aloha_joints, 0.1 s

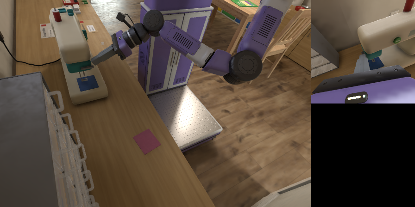R joints 47 51 84 105 -10 -63 130, 185 -676 215, -16 -83 -53, -98 19 0, 0. Torso joints 464. Camera 763 -759 625, -55 37 -75, 45 89 11
[0.823, 0.888, 1.473, 1.837, -0.180, -1.098, 2.264, 0.00, 0.464]

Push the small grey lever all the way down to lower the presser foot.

[0.852, 0.900, 1.459, 1.775, -0.187, -1.058, 2.264, 0.01, 0.464]
